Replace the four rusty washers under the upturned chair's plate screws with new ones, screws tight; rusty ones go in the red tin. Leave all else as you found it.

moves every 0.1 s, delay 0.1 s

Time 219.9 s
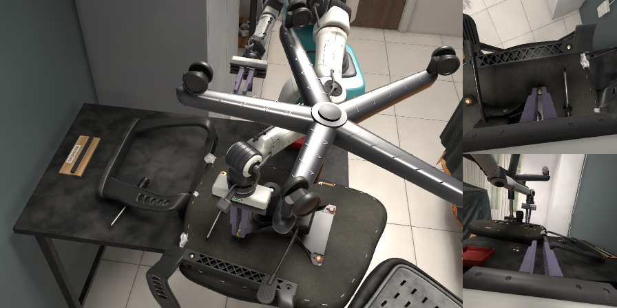C546 R512749565478500402402500522018e548742702 L512751426500600500406500533011e563686481

L499501500
hold
hold
L500501500500500500510
L500501500500500500503
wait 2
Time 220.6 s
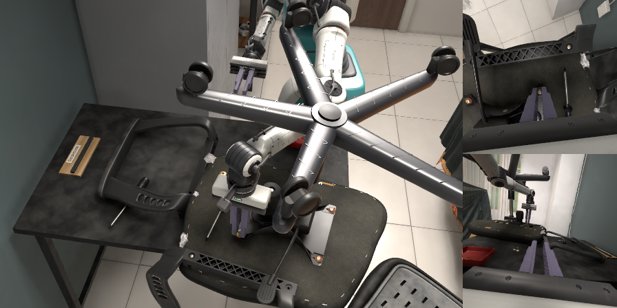C546 R512749565478500402402500522018e548742702 L512751426500600500406500533016e563686481

L500501499
L500502499
L497502502
L492501505
L489501502
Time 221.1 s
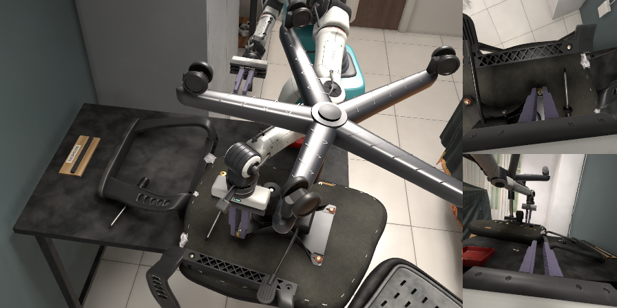C546 R512749564478500402402500522018e548742702 L512752426501600499406501533015e562686481

L487501494501500502500
L494501491
L509501496
L517500503e536486491
L516499509
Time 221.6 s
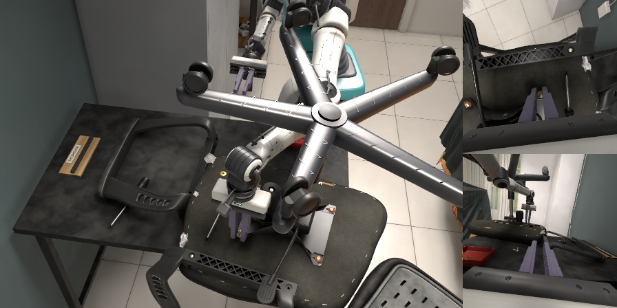C546 R512749565478500402402500522018e548742702 L512753424498600500406499533015e560687482

L509499511
L496499505
R501500499 L485499497
L483500491
R499500500 L489500489
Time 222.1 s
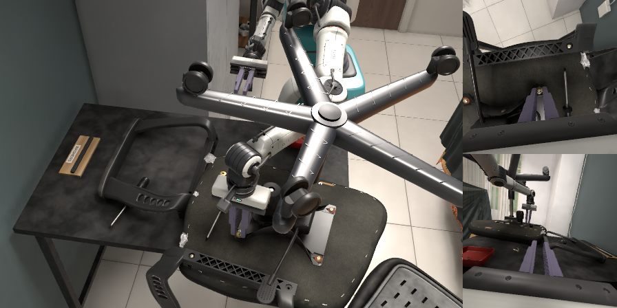C546 R512749564478500402402500522018e548742702 L512752426501600500405500532015e563685481

L505500494
R499500501 L516500501
L517499508e536481491
L512499511
R501500500 L497499507
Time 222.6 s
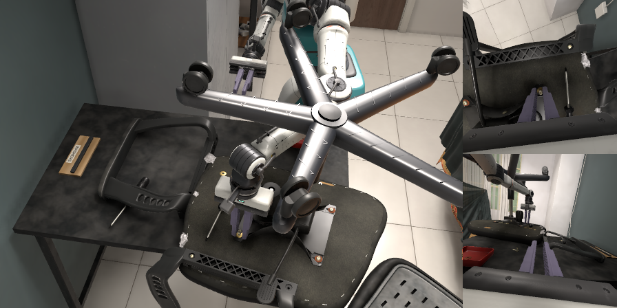C546 R512749565478500402402500522018e548742702 L513753427498600500406498533015e568681480

R501500499 L486499498
L483499491
L489500489
L504500494
R499500501 L516500501
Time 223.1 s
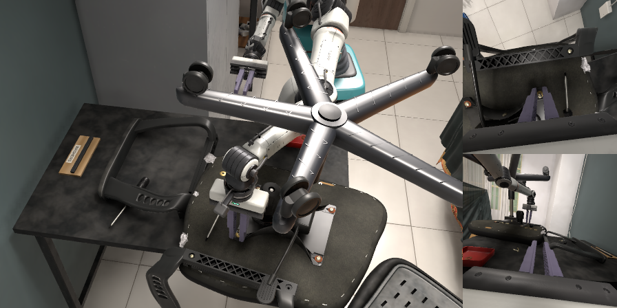C546 R512749564478500402402500522018e548742702 L511752424500600501405500532014e557686482

R500500501 L517499508e536481491
L512499511
L497500507
R501500499 L485499498
L483499490
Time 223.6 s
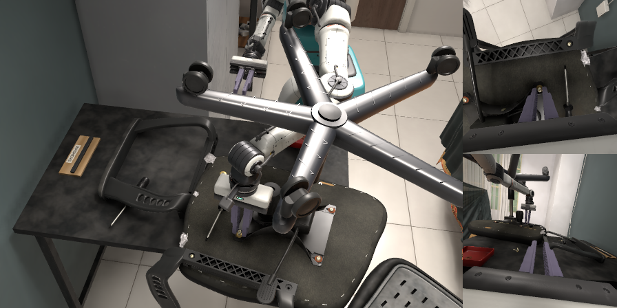C546 R512749565478500402402500522018e548742702 L512752427499600500406499533014e567682480

R500500500 L489500489
L505500495
R499500501 L516500501
L517499507
R500500500 L512499511
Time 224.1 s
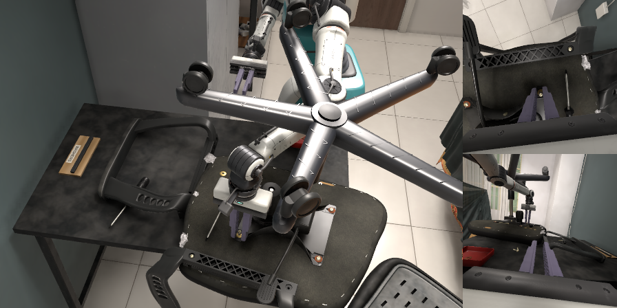C546 R511749565478500402402500522018e548742702 L513752426497600500406497533016e566682480

L498499507
L486499499
R501500499 L483500491
R500500500 L488500489
L503501493
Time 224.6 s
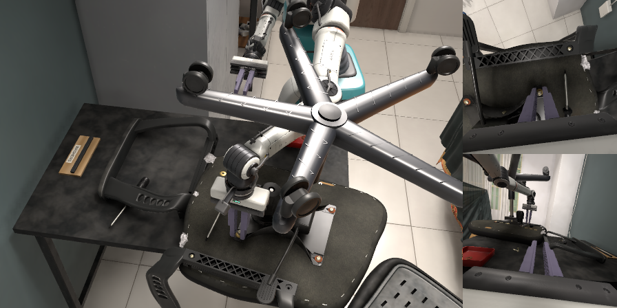C546 R512749564478500402402500522018e548742702 L511752424501600501405501532015e560686482

L515500500
L517500507e536481491
L514499509e527478494
L504499501e498501500
R501500499 L496499491e476519506
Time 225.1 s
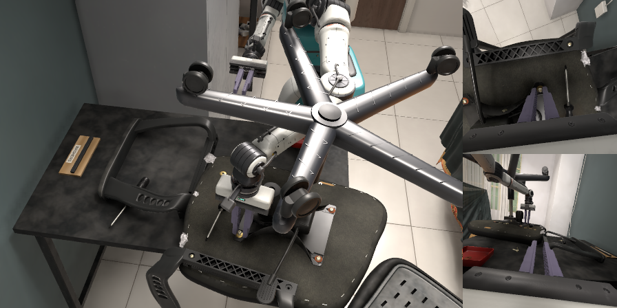C546 R512749565478500402402500522018e548742702 L513752427498600501406498533015e567682480

L495499491
hold
R500500501 L500500500
hold
L499501500
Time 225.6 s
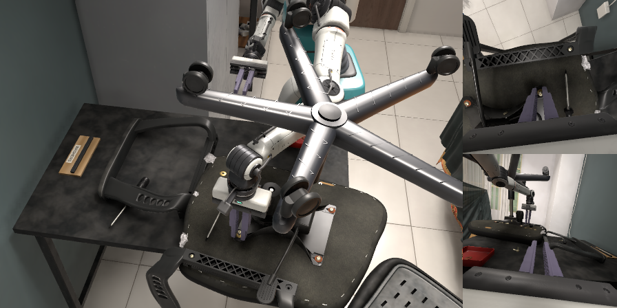C546 R512749565478500402402500522018e548742702 L512752425499600500406499533014e561685481

L499502500500500499500
L497503500
L492502502
L489501502
L487501497
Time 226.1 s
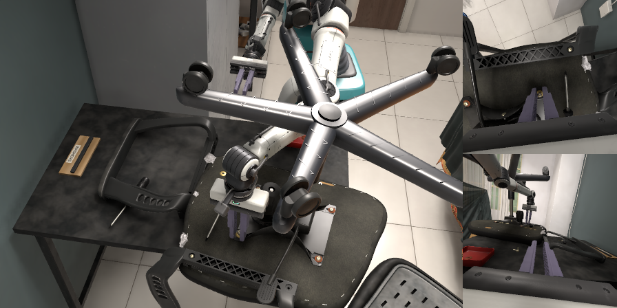C546 R512749565478500402402500522018e548742702 L511753424501600500405501532015e559686482

L489501493
L502501496
L516501502
L520500507
L511500509
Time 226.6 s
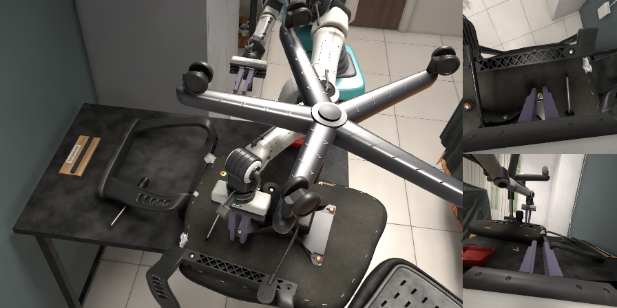C546 R512749565478500402402500522018e548742702 L512753424498600500406498533016e562686481

L498501506
L486501500
R500500499 L483501493
L488500492
L503501496
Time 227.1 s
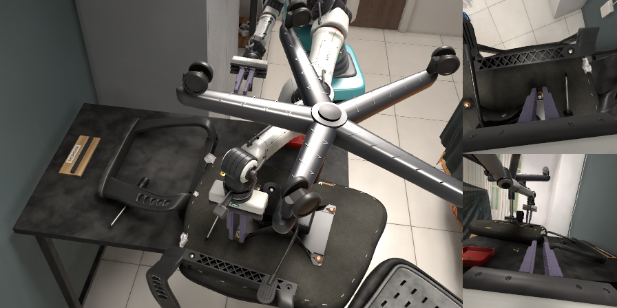C546 R512749564478500402402500522018e548742702 L510753422501600500405501532015e553686483

R499500501 L516500501
L519500506
L512500509
L498501506
R501500499 L486500500
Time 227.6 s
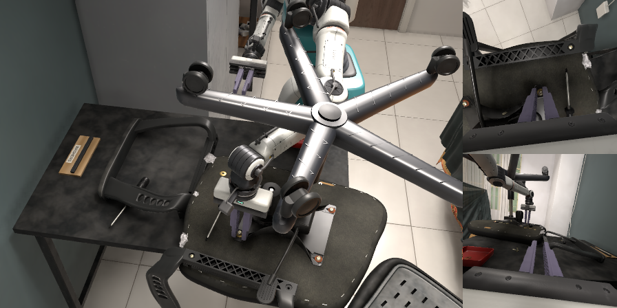C546 R512749565478500402402500522018e548742702 L512753425499600500406499533014e563686481

R500500500 L500501500500500500500
R500500500
hold
hold
R500500500 L500501500
hold
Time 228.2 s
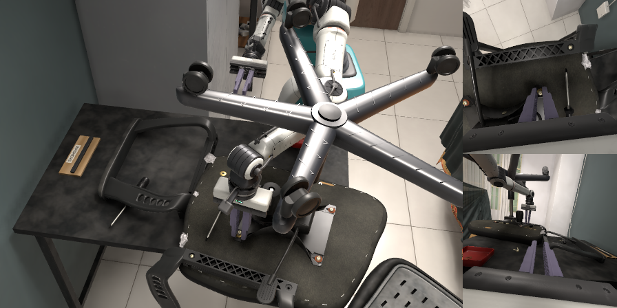C546 R512749565478500402402500522018e548742702 L512753425499600500405499533014e563686481

L500501498
L498500496500500499500
L494500498
L489500502
L488501498
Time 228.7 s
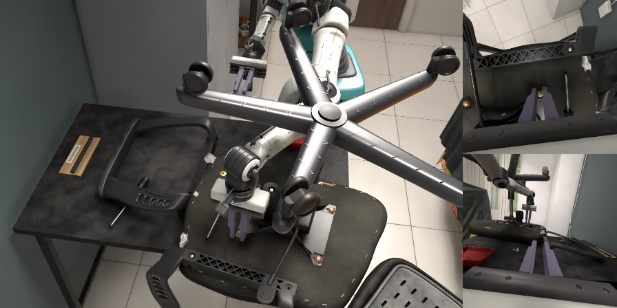C546 R512749565478500402402500522018e548742702 L511753425501600500405501532015e559687482

L487501493500501501500
L496501495
L511501500
L520501504
L515500508
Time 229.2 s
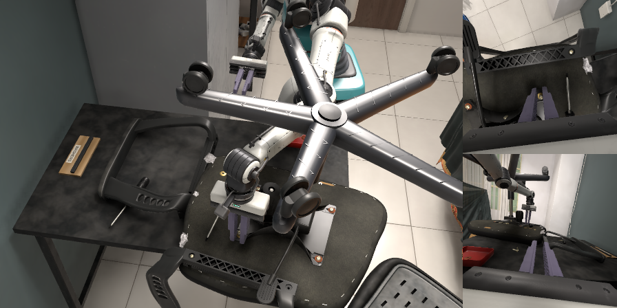C546 R512749565478500402402500522018e548742702 L512753423499600500406499534015e560686482

L507501508
L492501503
L484501496
L485501492
L495501493
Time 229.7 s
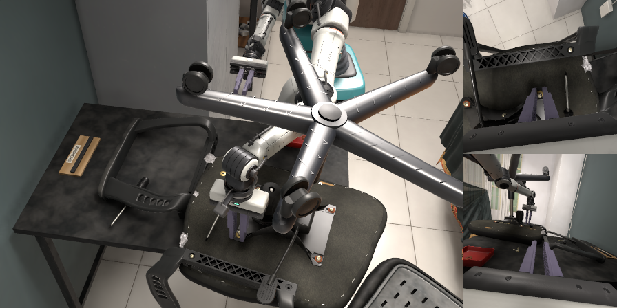C546 R512749565478500402402500522018e548742702 L511753423502600500405502533015e554687483

R499500500 L509501498
L518500503
L515500507
R501500500 L508501508
L494501504
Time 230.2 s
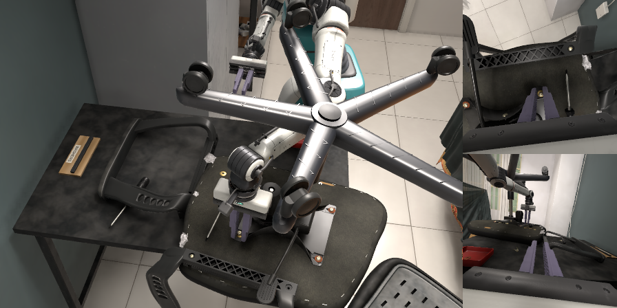C546 R511749565478500402402500522018e548742702 L512753425499600500406499533015e564686481

L485501497
L485501492
L494501492
R499500500 L507501497
L517500502
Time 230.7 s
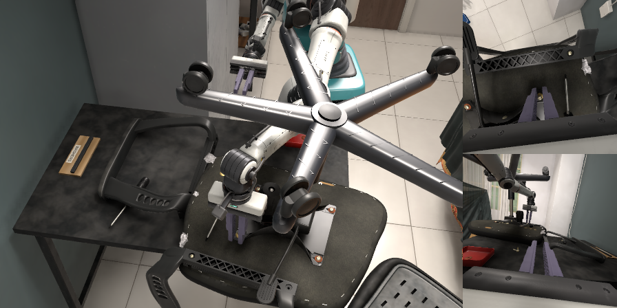C546 R512749565478500402402500522018e548742702 L511753423501600500406500533014e556687483

L516500507
L509501508
R501500500 L495501504
L485501497
L485501492
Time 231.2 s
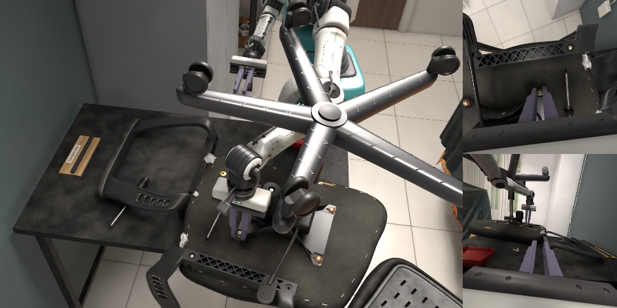C546 R512749565478500402402500522018e548742702 L511753424501600500405501533015e558688482

L492501492
L506501497
L517501502
L517500506e535492491
L510500509e521494495
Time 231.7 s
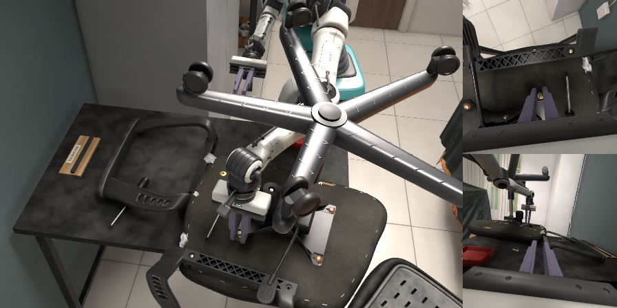C546 R511749565478500402402500522018e548742702 L512753424498600500406498533015e562686481

L497501505
L486501498
R500500499 L484501493
L491501493
R499500500 L505501496
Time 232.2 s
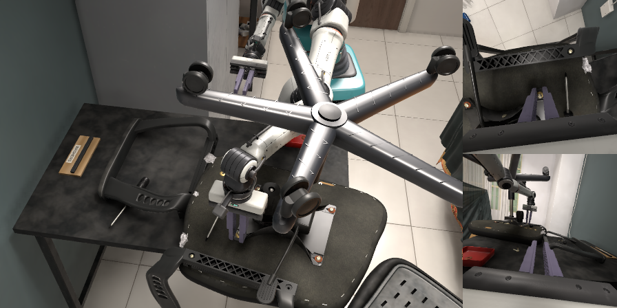C546 R512749564478500402402500522018e547742702 L511753423502600500405502533015e555687483

R499500501 L516501501
L518500506
R501500500 L511500509
R501500499 L498501505
R501500499 L486501498
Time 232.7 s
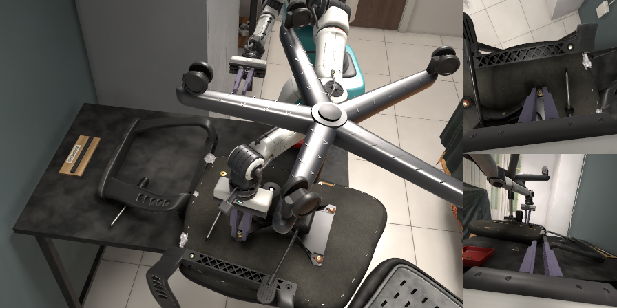C546 R512749565478500402402500522018e547742702 L512753425500600500406500533014e562687481

L484501493
L489501493
R499500501 L497501499
L504501506
L506500508
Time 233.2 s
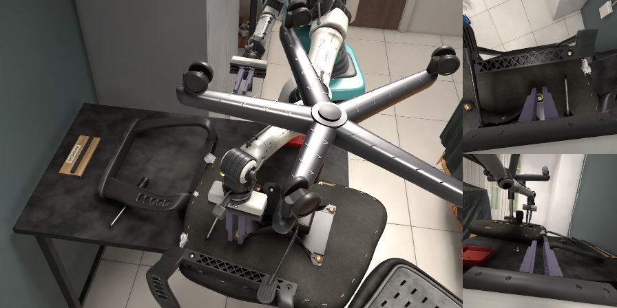C546 R512749565478500402402500522018e547742702 L511753423501600500406501533014e557687482

hold
L501500500
R500500499
L501500500
hold
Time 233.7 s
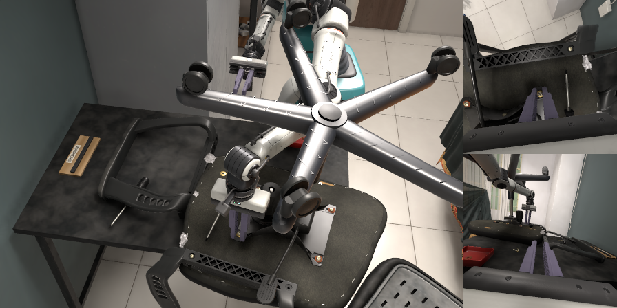C546 R512749565478500402402500522018e547742702 L512753425500600500406500533014e560687482

hold
L494500501
L488500502
L488501496500499501500
L489501493500500502500
